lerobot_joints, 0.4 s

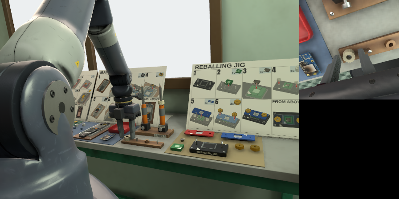R joints -43 53 80 0 47 20, 424 342 30, 0 -1 -100, 39 -92 0, 38. Torso joints 489. Base. Camera 33 -290 313, 62 76 -20, 76 -64 -8
{"j1.pos": -43.2, "j2.pos": 53.4, "j3.pos": 79.6, "j4.pos": -0.2, "j5.pos": 47.2, "j6.pos": 20.3, "grip.pos": 35, "t1.pos": 488.7, "forward.pos": 0.0, "left.pos": 0.0, "turn_left.pos": 0.0}

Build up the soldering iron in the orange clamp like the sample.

{"j1.pos": -43.3, "j2.pos": 53.8, "j3.pos": 79.6, "j4.pos": -0.2, "j5.pos": 46.7, "j6.pos": 20.3, "grip.pos": 35, "t1.pos": 488.7, "forward.pos": 0.1, "left.pos": 0.1, "turn_left.pos": 0.0}
